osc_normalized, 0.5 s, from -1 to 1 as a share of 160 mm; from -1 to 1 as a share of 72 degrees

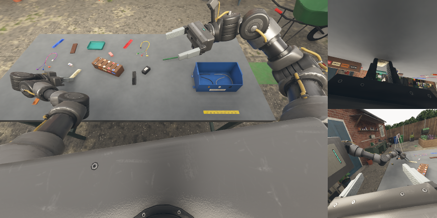R 481 -105 1171, -20 97 -10, 98 20 2, 110. L 683 522 879, 66 -31 -68, 43 90 0, 26. Base. Camera 112 -9 1423, 44 -7 -90, -15 -99 0

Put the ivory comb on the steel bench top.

[0.000, 0.000, 0.000, 0.000, 0.000, 0.000, -1.00, 0.001, 0.001, -0.014, 0.000, 0.000, 0.000, 0.14, 0.000, 0.000, 0.000]
